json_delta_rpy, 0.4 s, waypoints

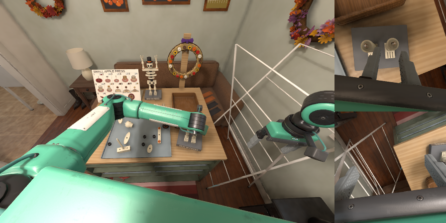R 389 -325 344, 0 0 -100, 0 100 0, 110. L 531 -83 187, 45 -13 -88, -30 -96 -1, 31. Base. Head 11 47. Camera 133 12 747, 67 13 -73, 19 -98 0

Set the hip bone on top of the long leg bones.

{"right": {"position": {"x": 0.1, "y": 0.7, "z": 0.2}, "rotation": {"roll": -0.1, "pitch": -0.1, "yaw": 0.0}}, "left": {"position": {"x": -20.6, "y": 50.4, "z": 22.1}, "rotation": {"roll": -0.1, "pitch": 0.4, "yaw": -14.9}}, "head": {"pan": -0.1, "tilt": 0.0}}
